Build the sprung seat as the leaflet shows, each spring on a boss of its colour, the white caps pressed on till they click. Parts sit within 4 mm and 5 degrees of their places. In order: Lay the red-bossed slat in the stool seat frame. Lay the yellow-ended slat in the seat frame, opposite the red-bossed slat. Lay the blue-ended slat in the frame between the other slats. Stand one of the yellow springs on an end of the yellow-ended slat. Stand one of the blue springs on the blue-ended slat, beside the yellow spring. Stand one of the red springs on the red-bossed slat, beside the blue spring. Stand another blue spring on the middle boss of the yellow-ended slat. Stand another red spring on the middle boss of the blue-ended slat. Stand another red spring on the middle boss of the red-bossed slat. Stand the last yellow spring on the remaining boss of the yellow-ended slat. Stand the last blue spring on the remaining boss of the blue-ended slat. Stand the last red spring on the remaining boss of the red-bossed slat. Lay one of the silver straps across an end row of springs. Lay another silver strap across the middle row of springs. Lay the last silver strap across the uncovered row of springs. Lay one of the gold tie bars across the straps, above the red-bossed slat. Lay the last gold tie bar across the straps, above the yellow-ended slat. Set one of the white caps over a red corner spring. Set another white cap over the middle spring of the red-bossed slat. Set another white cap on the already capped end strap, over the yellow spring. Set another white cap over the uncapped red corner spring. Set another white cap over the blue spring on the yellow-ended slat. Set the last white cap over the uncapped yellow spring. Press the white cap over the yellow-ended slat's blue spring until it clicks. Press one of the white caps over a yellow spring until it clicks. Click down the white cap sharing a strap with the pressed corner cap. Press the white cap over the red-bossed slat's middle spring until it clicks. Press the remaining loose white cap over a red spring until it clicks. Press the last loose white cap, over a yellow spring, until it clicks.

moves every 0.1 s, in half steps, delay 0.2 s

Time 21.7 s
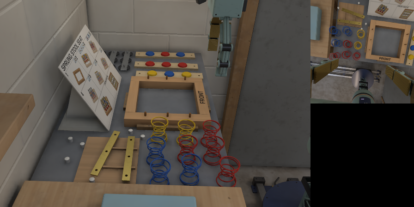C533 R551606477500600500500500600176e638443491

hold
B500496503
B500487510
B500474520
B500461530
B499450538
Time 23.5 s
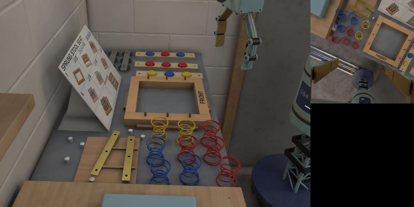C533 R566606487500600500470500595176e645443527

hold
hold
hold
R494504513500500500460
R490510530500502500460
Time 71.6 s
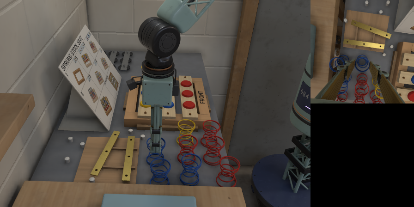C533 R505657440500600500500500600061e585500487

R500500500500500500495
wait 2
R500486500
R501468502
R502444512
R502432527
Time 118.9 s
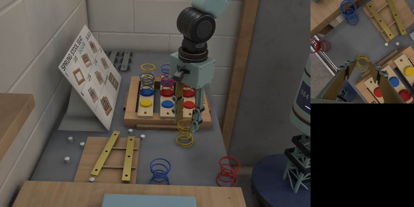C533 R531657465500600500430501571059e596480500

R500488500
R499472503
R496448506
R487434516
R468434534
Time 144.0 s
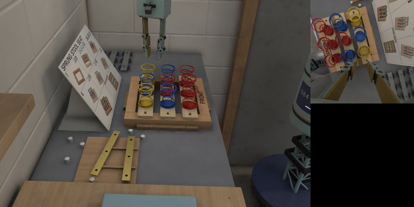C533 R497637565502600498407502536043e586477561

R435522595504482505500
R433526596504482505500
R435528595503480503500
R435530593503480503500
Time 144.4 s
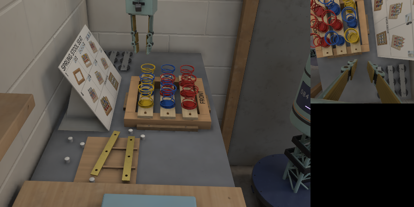C533 R482642587501600499402502521043e577488572

R437534592501480504500
R438534592502480506500
R441538586504482505500
R445542576504484505500
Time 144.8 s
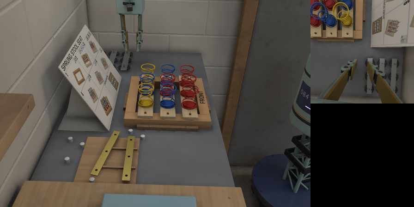C533 R470647604502600498400502508043e568502584

R461554555503490503500
R476562533501494504500
R489552511
R497536503
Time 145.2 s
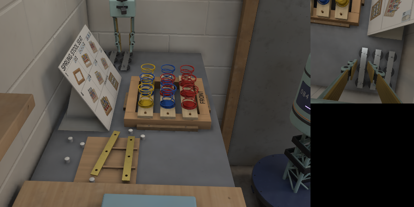C533 R462658616502600499400502500043e561517591

R500518500
R499512498
hold
hold
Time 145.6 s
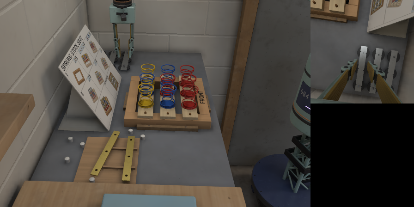C533 R462663617501600499400501500043e560519591

R500500500
hold
R500502500
R502514499
R501526497
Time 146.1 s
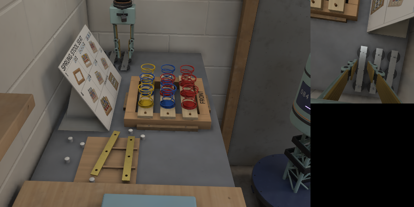C533 R462663616500600500400500500043e560518591

R501534497
R500532500
R500528500
R500524500
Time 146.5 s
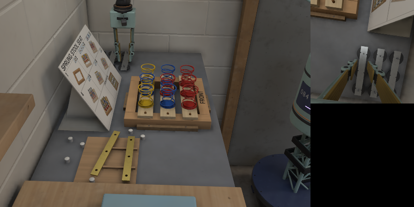C533 R462670616500600500400500500043e558522591

R500516500
R500508500
hold
R500500500501500502460
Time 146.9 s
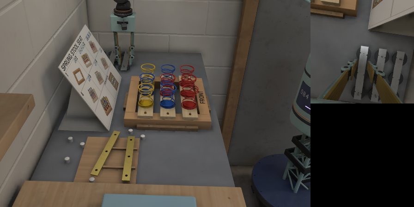C533 R462673616500600500400500500043e557524592

R500500500500500500460
R500500500500500500460
R500502500500500500468
hold
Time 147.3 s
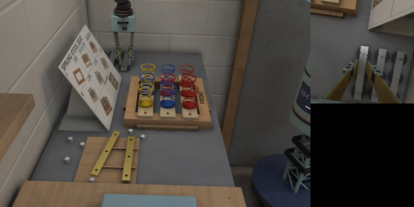C533 R462673616500600500400500500032e558523592

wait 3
R500486500
R500468500
R503442492
R507426480502504499500
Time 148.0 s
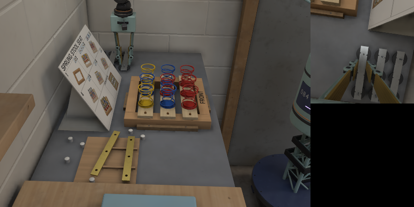C533 R462671616500600499400500500031e558522591

R516420458502516499500
R524422438501530497500
R530434420501538497500
R531440413499540498500
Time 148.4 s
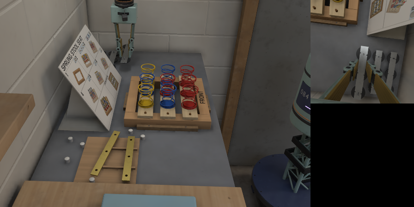C533 R464657610499600500400499508031e564509586

R534446410499538498500
R534448410499538496500
R536454407499540496500
R536458407499540496500
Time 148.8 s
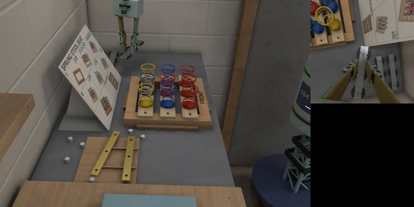C533 R471645593499600501407498536031e571495574

R537462405497538499500
R536466403497538499500
R538474402499540498500
R537478400499540496500
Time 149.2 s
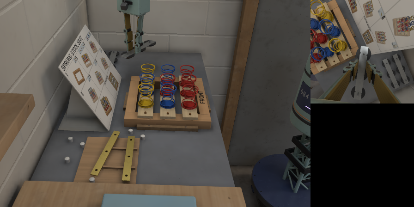C533 R479637573499600501421499561031e579485563

R539484400499538496500
R539486400497538499500
R539488400497538499500
R538486398497540499500
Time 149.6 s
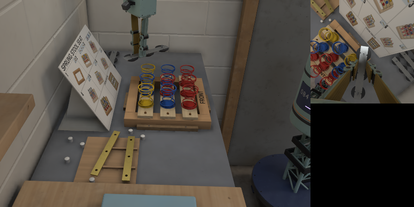C533 R487633553499600501441499581031e584479552

R538486398499540496500
R539488400499538496500
R537486400497538499500
R538488402497538499500
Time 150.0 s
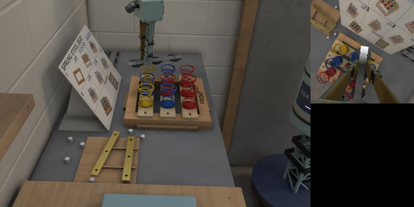C533 R495630532499600501467499595031e590474540

R536492409497536497500
R531500422497530497500
R522524445497518497500
R512544463497510499500
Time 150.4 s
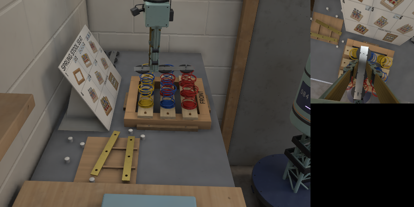C533 R502628512499600501494499600031e595471531

R504546482
R502532495
R501516502
R501510502
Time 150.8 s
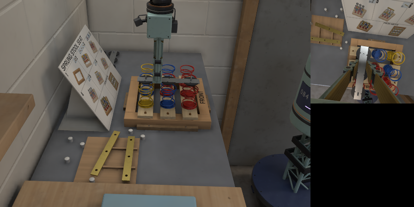C533 R505636505499600500501500600031e592475527

hold
hold
hold
hold
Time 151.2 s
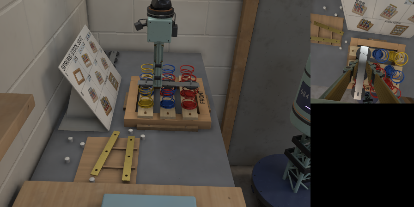C533 R505638506499600500501500600031e591475527

R500500500
R500502500501500497500
R500506500
R500508500
R502510499
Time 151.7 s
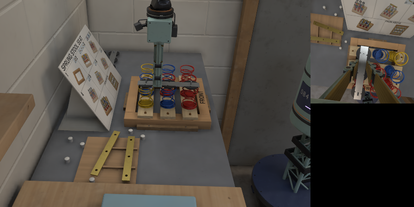C533 R505639506500600500501500600031e591476527

R502510499
R500508500
R500504500
hold
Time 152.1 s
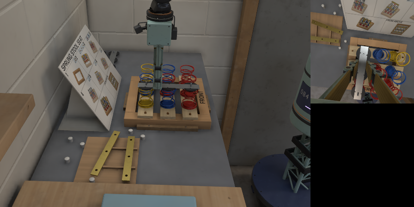C533 R505641506500600500501500600031e590477527

hold
hold
R500500500500500500512
hold
hold
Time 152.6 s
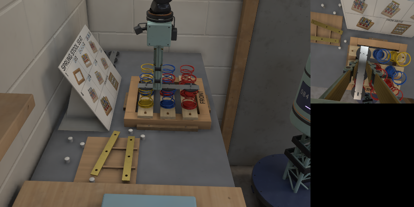C533 R505641506500600500501500600031e590477527

hold
hold
hold
hold
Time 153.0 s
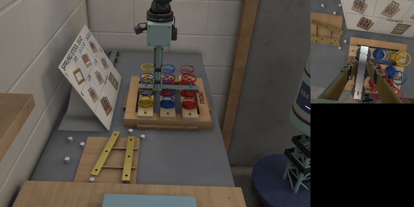C533 R505641506500600500501500600044e590477527

hold
R501486502
R500468504
R493448515498502501500
R484442532500506500500
R472460556499514498500
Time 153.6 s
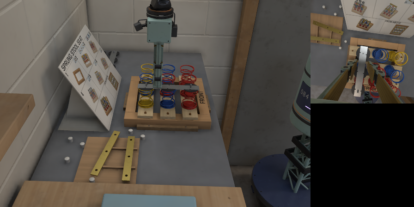C533 R505636507499600500501500600044e592474528

R464486575499524498500
R456510593499532498500
R455516600500534500500
R451520602501536502500
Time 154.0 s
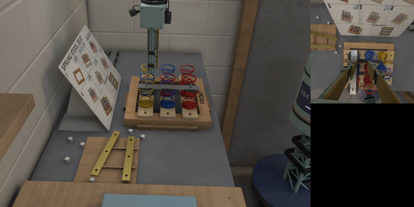C533 R498631521500600499517501599044e590475537

R450520604503536501500
R452520604503536501500
R450520604503536501500
R451520604503536501500
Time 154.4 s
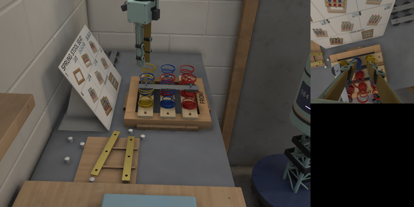C533 R488635543501600499541501591044e582481549

R451520604503536503500
R451522604503536503500
R451520604503536503500
R450520604503536501500
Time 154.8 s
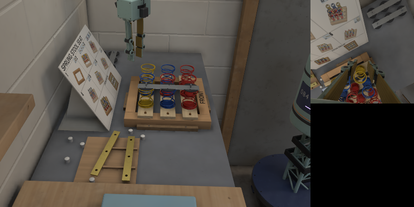C533 R478639564501600499563500577044e575489561

R451520604503536503500
R452520604503536503500
R451520604503536503500
R450520604503536503500
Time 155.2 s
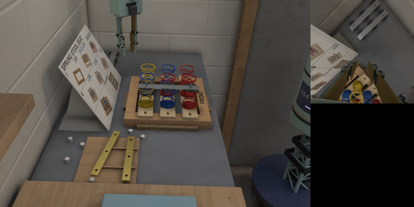C533 R467643586501600499581500558044e568500573

R452520604503536503500
R451520602501536504500
R451520602501536504500
R450522604503536503500
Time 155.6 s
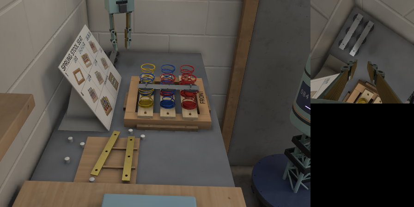C533 R456647610501600499595499532044e562513585

R449522603503536503500
R452524595503534503500
R459530584503530503500
R469546561503520503500
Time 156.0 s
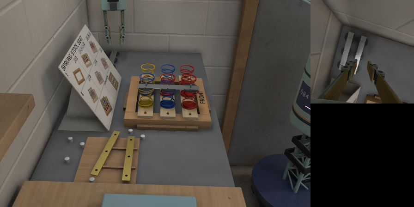C533 R448650628501600499600499510044e555532597

R479558536501510504500
R490550514
R495534504
R499520498
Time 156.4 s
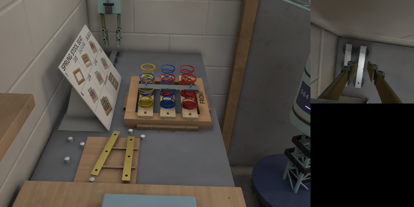C533 R443660638501600499600499500044e551547603

R497512499
hold
hold
hold
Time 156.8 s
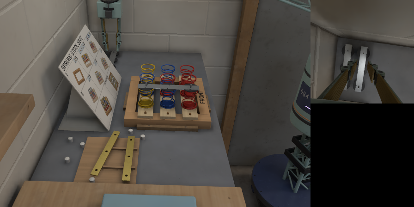C533 R443663638500600500600500500044e551547603

R500514500
R501528502
R501538502
R500532500
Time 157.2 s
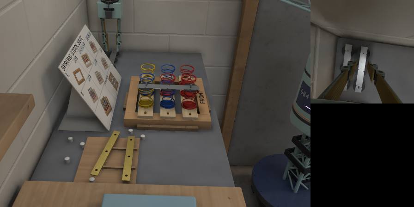C533 R443666638500600500600500500044e551548603

R500526500
R500524500
R500518500
R500510500
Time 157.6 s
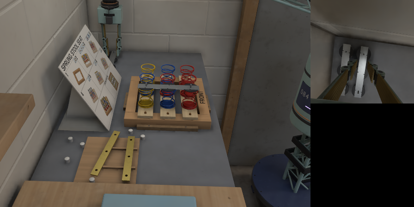C533 R443672638500600500600500500044e550552603

hold
hold
hold
R500498500500500500460
R500500500500500500460
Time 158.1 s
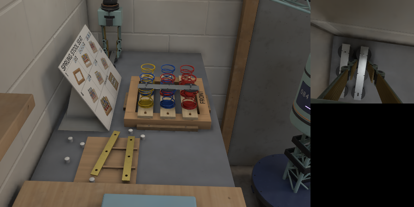C533 R443673638500600500600500500044e550552603

R500500500500500500460
R500500500500500500468
hold
hold
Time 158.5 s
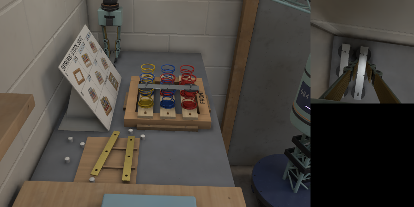C533 R443673638500600500600500500031e550552603

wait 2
R500486500
R499468498
R503442492
R510426481500498500500
R523418459499484498500
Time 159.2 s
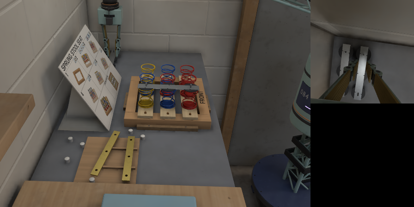C533 R443669638500600500600500500031e551548603

R535420435499470498500
R544430419499462498500
R550438411499462498500
R552446410499460496500
